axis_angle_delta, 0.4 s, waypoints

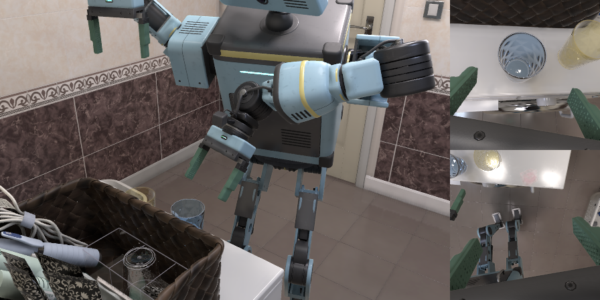R 406 -289 1231, 0 0 -100, 0 -100 0, 110. L 479 -58 972, 55 -33 -77, -51 -86 0, 110. Camera 1215 246 1444, -85 -30 -44, -34 94 0

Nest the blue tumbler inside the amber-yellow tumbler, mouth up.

right position: 0.0 0.0 0.0
left position: 1.6 -0.2 -0.7; rotation: 0.11 -0.27 0.96 0.1; gripper: 9.5
